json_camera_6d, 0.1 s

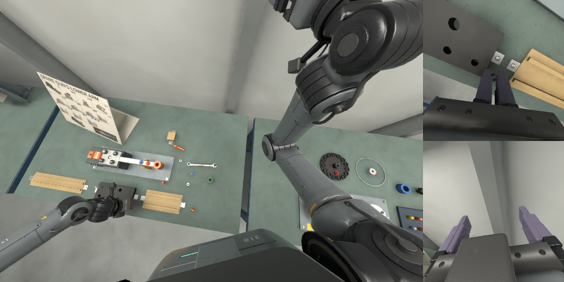R 154 -303 261, -21 -88 44, 98 -20 6, 94. L -408 317 717, 0 31 95, 99 -12 4, 12. Base. Camera 822, 0 -31 -95
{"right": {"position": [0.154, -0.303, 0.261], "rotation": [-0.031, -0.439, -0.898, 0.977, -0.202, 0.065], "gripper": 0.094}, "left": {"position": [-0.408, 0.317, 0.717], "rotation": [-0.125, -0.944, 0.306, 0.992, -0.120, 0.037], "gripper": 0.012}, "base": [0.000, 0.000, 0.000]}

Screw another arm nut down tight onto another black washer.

{"right": {"position": [0.154, -0.303, 0.261], "rotation": [-0.031, -0.439, -0.898, 0.977, -0.202, 0.065], "gripper": 0.094}, "left": {"position": [-0.416, 0.293, 0.704], "rotation": [-0.488, -0.830, 0.269, 0.873, -0.465, 0.149], "gripper": 0.000}, "base": [0.000, 0.000, 0.000]}
